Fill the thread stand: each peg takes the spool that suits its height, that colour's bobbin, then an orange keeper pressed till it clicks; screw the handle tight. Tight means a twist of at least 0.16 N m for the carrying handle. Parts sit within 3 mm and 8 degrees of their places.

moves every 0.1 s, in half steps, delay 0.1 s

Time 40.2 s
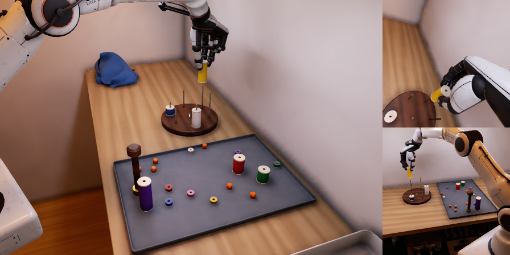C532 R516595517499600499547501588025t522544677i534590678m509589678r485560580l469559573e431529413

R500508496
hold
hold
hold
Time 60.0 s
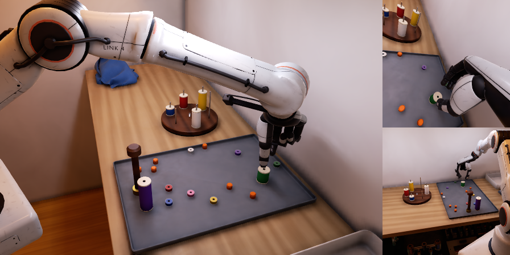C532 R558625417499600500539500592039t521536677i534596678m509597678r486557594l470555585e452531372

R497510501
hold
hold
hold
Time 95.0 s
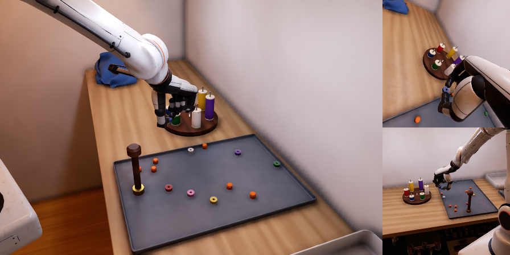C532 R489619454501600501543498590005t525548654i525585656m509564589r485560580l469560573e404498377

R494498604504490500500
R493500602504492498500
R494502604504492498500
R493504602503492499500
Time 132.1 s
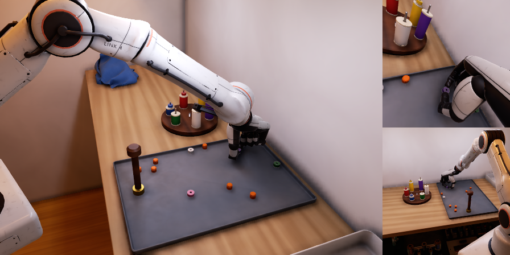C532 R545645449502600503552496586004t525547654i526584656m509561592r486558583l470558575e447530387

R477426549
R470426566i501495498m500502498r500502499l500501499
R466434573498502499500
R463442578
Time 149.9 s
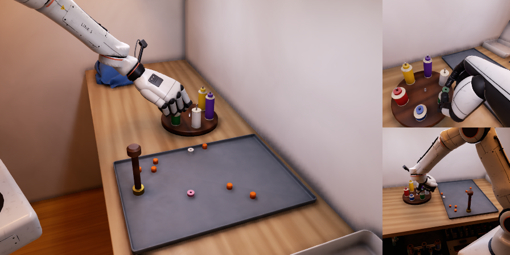C532 R492628488524590536586497450005t526547654i525584657m509562595r486559585l470557577e405509407

Rl500501499
Rm500501498r500501498
hold
hold
Rt500503499
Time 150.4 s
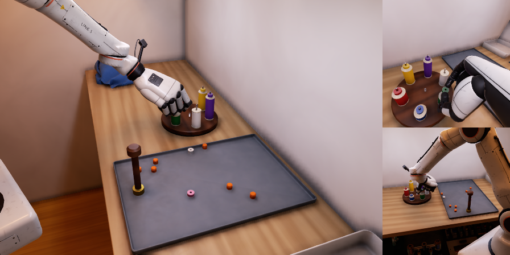C532 R492627488524590536586497450005t525547655i525584657m509563593r486560583l469558576e405509407

Rm500499501r500500501l501499501
Rm500499502
R499500497r500499502
R499506497
R501508498
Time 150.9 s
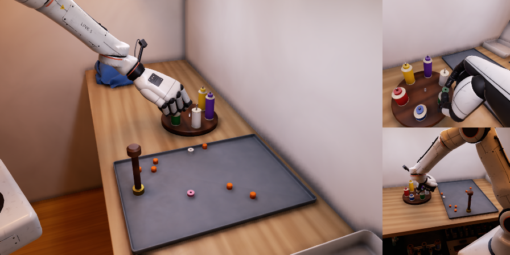C532 R492627488524590536586497450005t525547655i525584657m509562595r486559584l470557576e405509407

R501510498m500500501l500500501
R501508498
R499508497
R499510497t501504498m500500499r499501499l501500499
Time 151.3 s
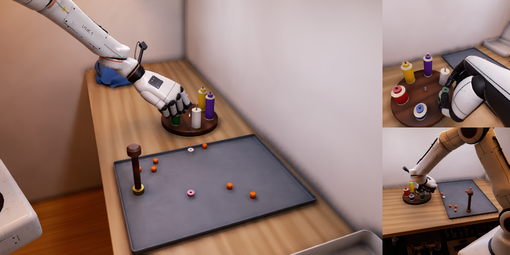C532 R492630488524590536586497450005t525547655i525584657m509562595r486559585l469557577e405510408

R500510496t501505498i501496498m500501498r499501498l501501498
R502508497t500503499i500498499
R502506497
R501504498t500504498i500498499l501500500
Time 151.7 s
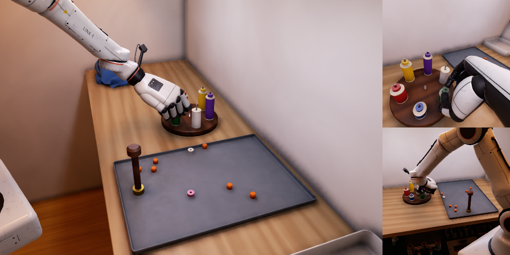C532 R492632488524590536586497450005t525547655i525583657m509563594r486559584l469558576e406511409

Rt501505498i501497499
Rt501506498m500500499r500501499l500500499
Ri501496499m500500497r500501498l500501498
Rt501505499
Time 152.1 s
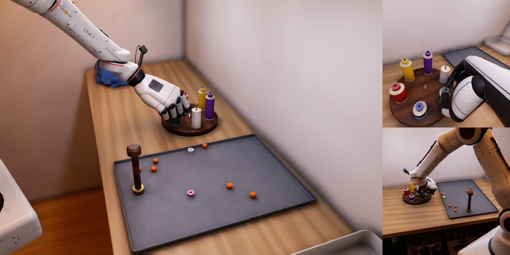C532 R492633488524590536586497450005t525547654i526583657m509563594r486560583l469558576e406511410

Rt500502499i500499499m499500500r500499500l501500500
Rt500499500i500501500m500500502r500499502l501499502
Ri500502500
Rt500498500i500502500r500500501l500500501
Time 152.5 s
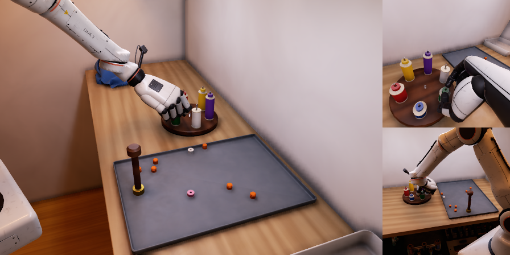C532 R492633488524590536586497450006t525546654i526584657m509563592r486559583l469558575e406511410

Rt500497500i499503500
Rt500494501i499506500m500500502r500500501l500500501
Rt498488500i498511500m500499507r500499503l500500502
Rt497482505i498515502m500499508l500500504
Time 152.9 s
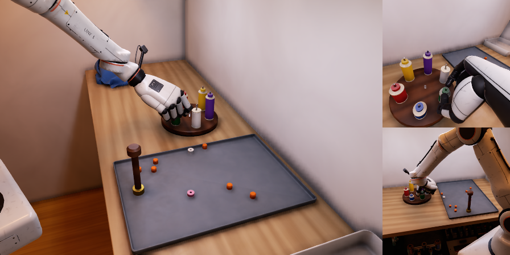C532 R492633488524590536586497449011t525543654i525588657m509563594r486559584l469558576e406511410

Rt497476515i497517512m499499508r500500503l501498506
Rt497482520i498513519m499500505r500500503l501497505
Rt500490516i499508516m500500504r500500503l501498504
Rt501499508m500500502r500500503
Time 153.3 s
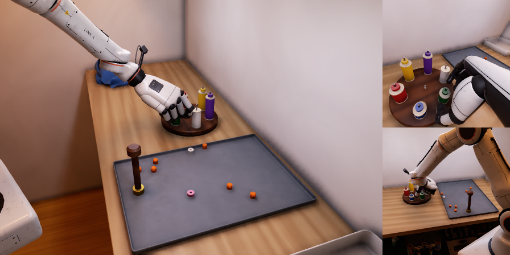C532 R492633488524590536586497450045t522518669i522608669m509562603r486559588l469556582e406511410

Rt500503502i500505503r500500503l501500502
Rt502502500r500500503
R499498497t501500500
Rt499499500r500499502
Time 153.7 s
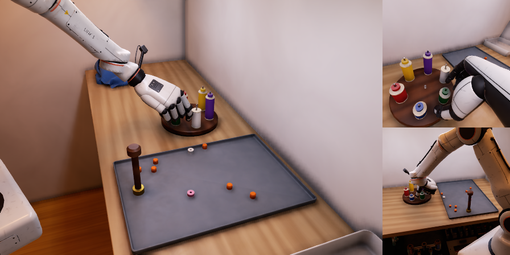C532 R492633488524590536586497450048t522518677i521614678m509562605r486558592l470555585e406511410

hold
R499496497
R499478497
R501456494
R506444478498490503500
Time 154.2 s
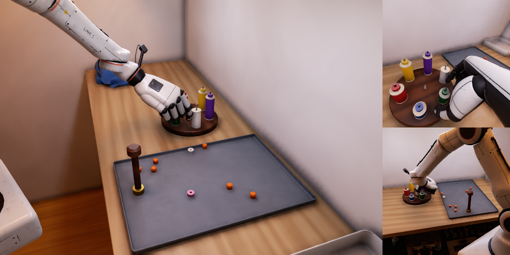C532 R492631488524590536586497449050t521518676i521615678m509562605r486557594l470555585e405510409

R512448459493480508500
R515464449491474511500
R515480453490472513500
R512492459489472512500
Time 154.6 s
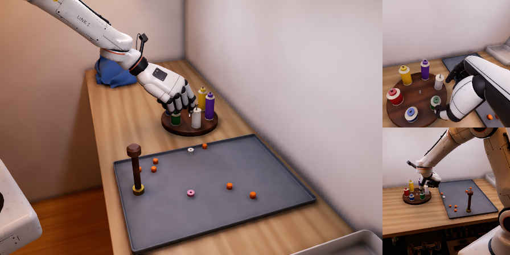C532 R494621481515592535592499461050t521518677i521615678m509562605r486557594l470555585e403504398

R513494461489472512500
R512496463488472509500
R511496465488472509500
R510500466488472509500
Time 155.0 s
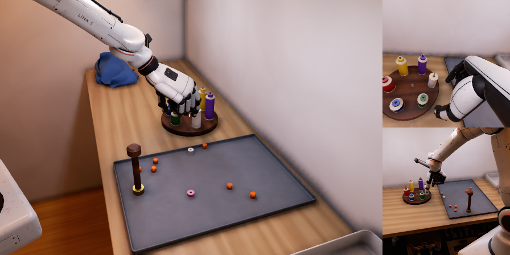C532 R496620472501596528598505481050t521518676i521615678m509562605r486557594l470555585e404502391

R512498467486470508500
R509500468487470506500
R509502468487472506500
R510504466485472505500
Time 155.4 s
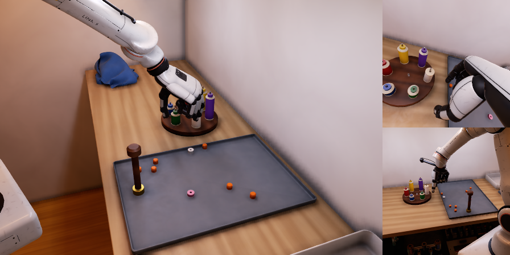C532 R498621465489598517599511503050t521518676i521615678m509562605r486557594l470555585e406501388

R509506464485472505500
R508512461485472505500
R509518459486472504500
R509530459487476502500
